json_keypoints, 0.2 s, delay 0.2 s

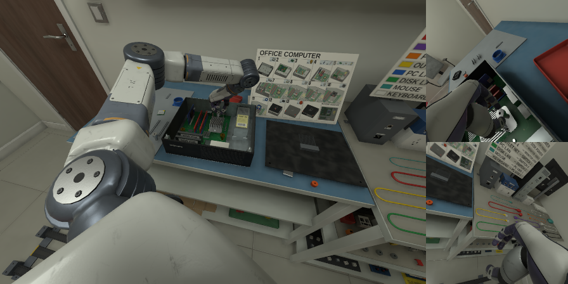R 422 -269 186, 0 0 -100, 100 0 0, 37, tips 15 20 124, 24 73 125, 6 73 125, -10 40 66, -22 39 60. L 537 452 70, 0 0 -100, 40 -92 0, 6, tips 14 -32 124, 16 -63 126, 6 -45 63, -10 -43 56, -22 -41 51. Base. Head 45 48. Camera 107 56 508, 47 48 -74, 71 -70 0
{"right": {"points": [422.7, -269.1, 305.9, 393.5, -269.4, 186.0, 450.9, -269.4, 185.7], "thumb": [14.5, 20.4, 124.0], "index": [23.9, 72.6, 125.2], "middle": [6.4, 72.9, 125.1], "ring": [-9.9, 40.0, 66.0], "little": [-21.6, 39.0, 59.6]}, "left": {"points": [537.1, 452.0, 189.9, 542.7, 439.7, 69.9, 532.2, 463.9, 69.8], "thumb": [14.1, -32.4, 124.1], "index": [15.6, -62.8, 125.7], "middle": [6.5, -44.6, 63.0], "ring": [-10.2, -42.7, 55.9], "little": [-21.8, -41.3, 51.1]}, "base": [0.0, 0.0, 0.000], "head": [0.789, 0.837]}

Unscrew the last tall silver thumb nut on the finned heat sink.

{"right": {"points": [421.6, -269.4, 306.3, 392.5, -269.5, 186.4, 449.9, -269.5, 186.2], "thumb": [14.6, 20.3, 124.0], "index": [23.7, 72.8, 125.0], "middle": [6.4, 73.1, 125.2], "ring": [-10.0, 40.2, 65.5], "little": [-21.3, 39.1, 59.3]}, "left": {"points": [537.5, 452.3, 196.8, 530.9, 436.5, 76.9, 544.1, 466.2, 76.6], "thumb": [14.2, -27.1, 123.9], "index": [15.6, -65.8, 125.7], "middle": [6.5, -44.6, 67.0], "ring": [-10.2, -41.7, 59.9], "little": [-21.8, -40.3, 54.1]}, "base": [-0.2, 0.2, 0.000], "head": [0.787, 0.837]}
